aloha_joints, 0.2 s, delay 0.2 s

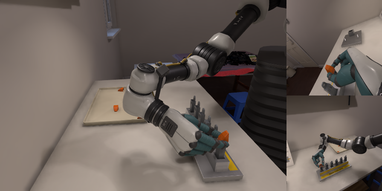R joints 46 21 51 88 -102 -14, 527 -184 98, -55 73 -41, 79 62 4, 7, tips 19 31 124, 17 61 125, 6 45 63, -10 43 55, -22 42 50. Torso joints 329. Base. Camera 867 -147 366, -73 -53 -44, -57 82 -4
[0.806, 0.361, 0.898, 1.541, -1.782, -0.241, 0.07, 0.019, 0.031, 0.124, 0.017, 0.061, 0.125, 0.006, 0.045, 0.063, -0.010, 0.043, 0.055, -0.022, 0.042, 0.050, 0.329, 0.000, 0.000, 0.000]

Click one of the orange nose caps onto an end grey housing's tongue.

[0.787, 0.370, 0.956, 1.562, -1.783, -0.201, 0.00, 0.017, 0.062, 0.111, 0.021, 0.030, 0.110, 0.006, 0.045, 0.063, -0.010, 0.043, 0.056, -0.021, 0.041, 0.051, 0.328, 0.000, 0.000, 0.000]
